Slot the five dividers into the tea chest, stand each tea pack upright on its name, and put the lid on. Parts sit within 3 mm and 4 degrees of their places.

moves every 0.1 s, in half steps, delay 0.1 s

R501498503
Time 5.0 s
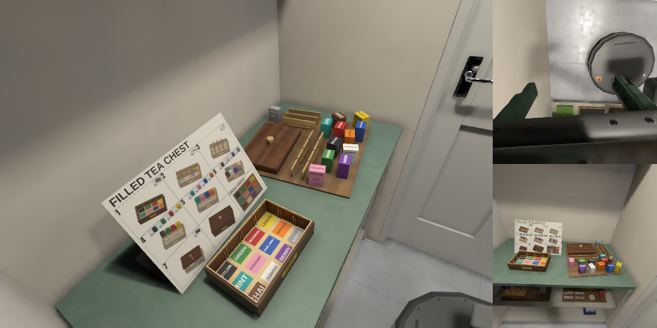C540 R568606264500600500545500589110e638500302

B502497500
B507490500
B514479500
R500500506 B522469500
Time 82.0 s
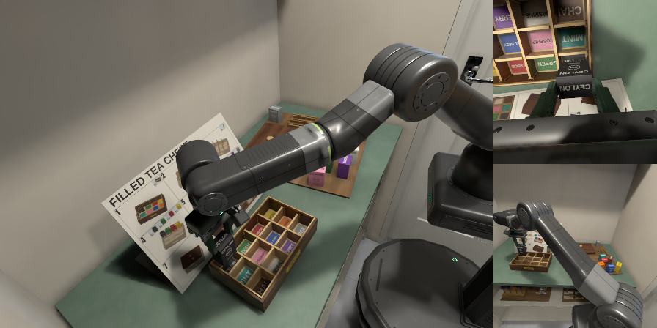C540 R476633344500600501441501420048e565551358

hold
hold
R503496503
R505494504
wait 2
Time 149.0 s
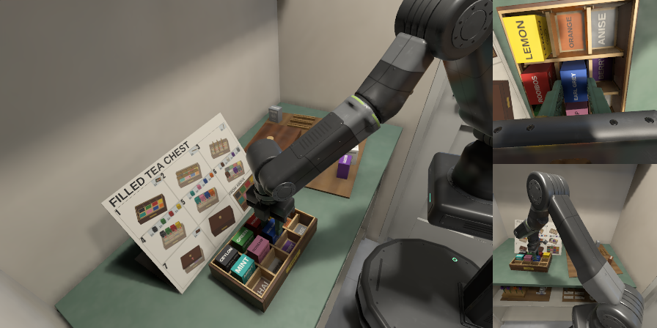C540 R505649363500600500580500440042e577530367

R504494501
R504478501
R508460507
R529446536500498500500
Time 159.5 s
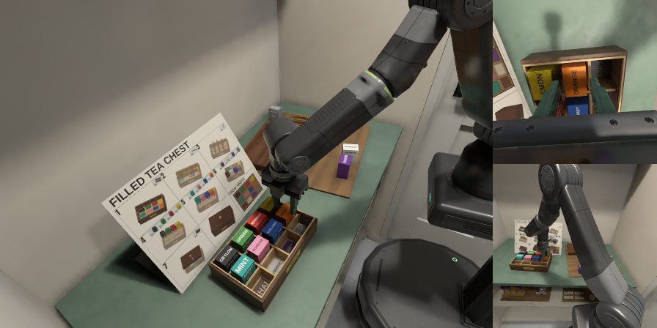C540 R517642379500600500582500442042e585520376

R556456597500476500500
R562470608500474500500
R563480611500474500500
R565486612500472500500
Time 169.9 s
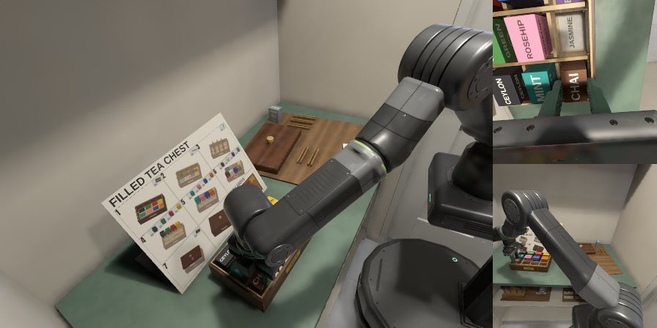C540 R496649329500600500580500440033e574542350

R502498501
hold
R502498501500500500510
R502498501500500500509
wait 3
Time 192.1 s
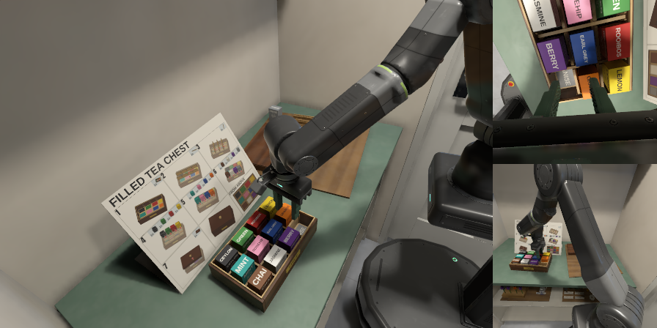C540 R516637374500600500432500573041e588518376

R507484631502536501500
R507488631502534501500
R507492631500534500500
R506494632500536500500
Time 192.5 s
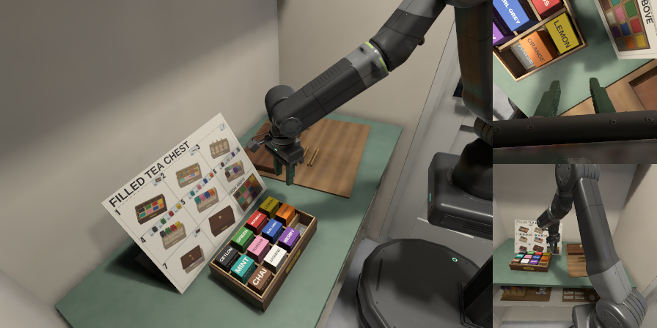C540 R517634402500600500453500588041e588517390

R504494632502536501500
R504496632502536501500
R507498631501536498500
R507500631500536500500
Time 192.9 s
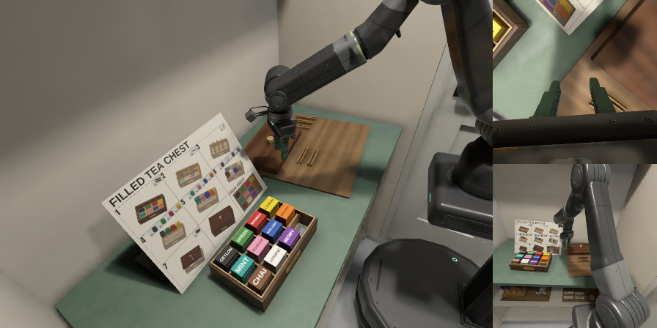C540 R518633430500600500478500598041e586519403

R505500630502536501500
R504500632502536501500
R505502630502536501500
R507504631502536501500
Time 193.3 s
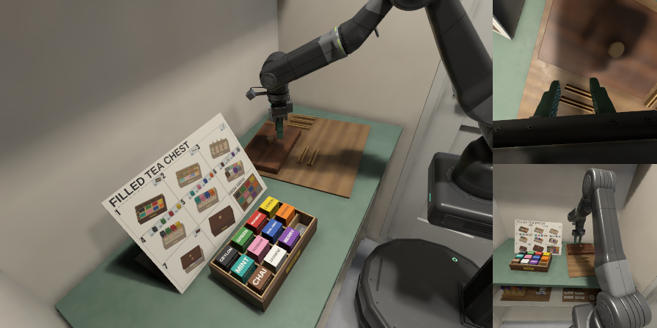C540 R519634458500600500505500600041e584525418

R505504630500534500500
R505506630500534500500
R505508630502536501500
R505510630502536501500
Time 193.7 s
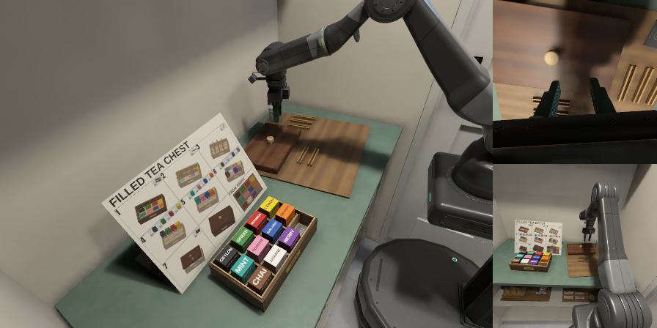C540 R520635487500600499531501595041e581536434

R506514628502536501500
R505518625500534500500
R506520617500532500500
R503524589502524501500
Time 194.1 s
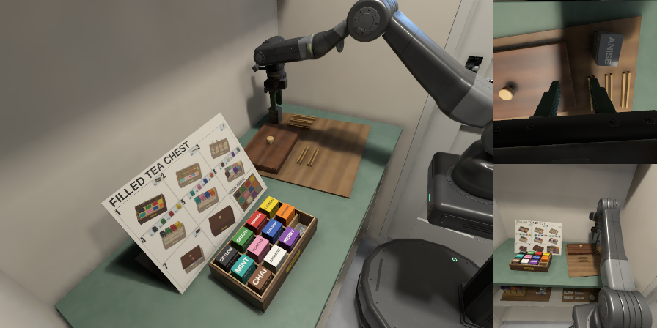C540 R521639514500600499555501584041e579554450

R504522553502516501500
R501512522
hold
hold
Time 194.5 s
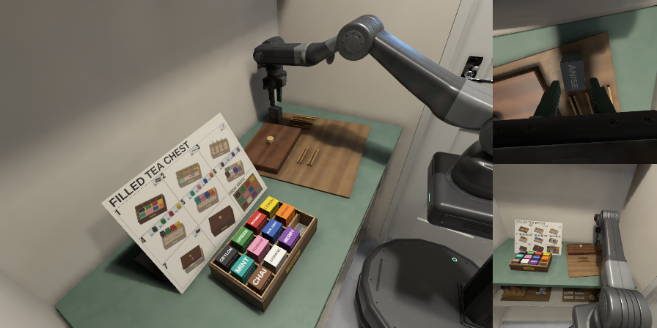C540 R521643525500600500563500578041e578562455

R501498496
hold
hold
R500498496
hold
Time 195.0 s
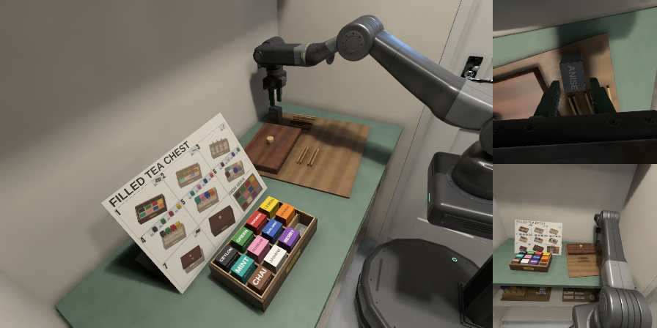C540 R521643525500600500563500578041e578561455

R500498496
hold
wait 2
R499510497500498500510
R496524499
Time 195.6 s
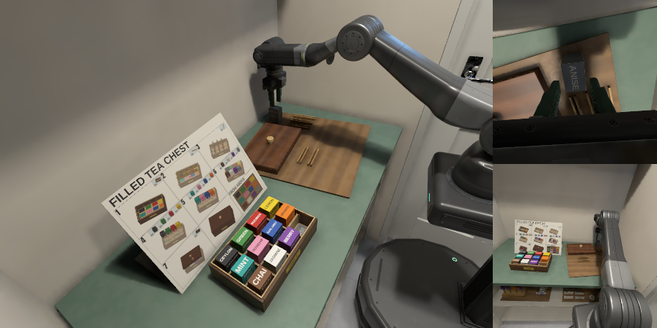C540 R521643524500600500562500578041e578562454

R498530499500498500500
R501526498
R501514496
hold
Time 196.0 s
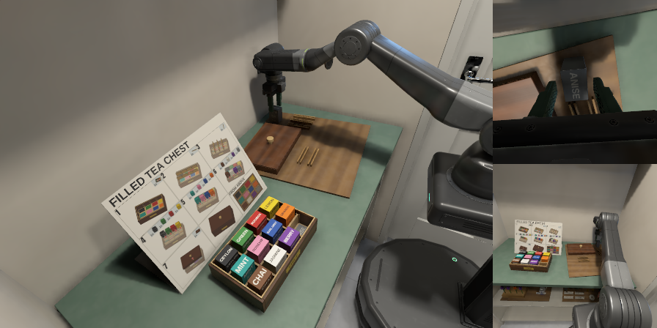C540 R520649524500600500561500579051e577565455

R501498498
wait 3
R503498499500500500460
R503498499500500500460
R501498498500500500460
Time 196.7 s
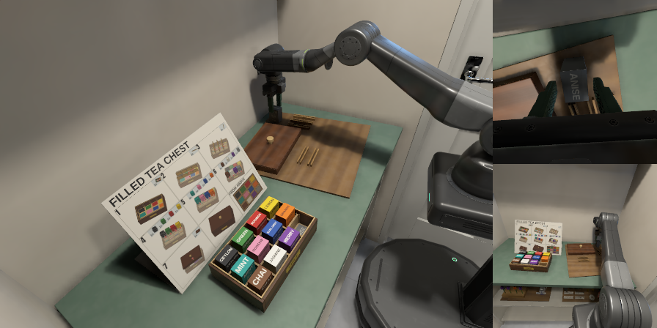C540 R520649524500600500561500579051e577565455

hold
R501498496502500501460
R501498496502500501490
R501490498500500500490
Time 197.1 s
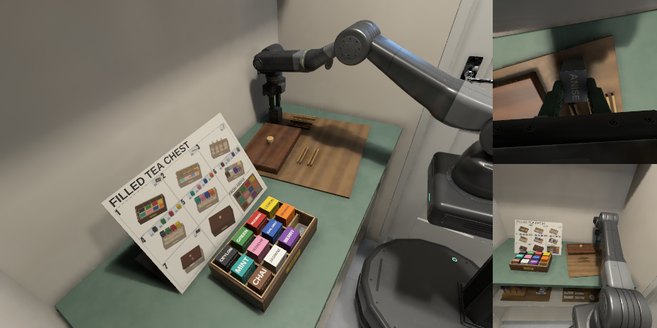C540 R520649524500600500561500579033e577564455

R501474498500500500490
R503448499
R503418497
R503404486500496500500
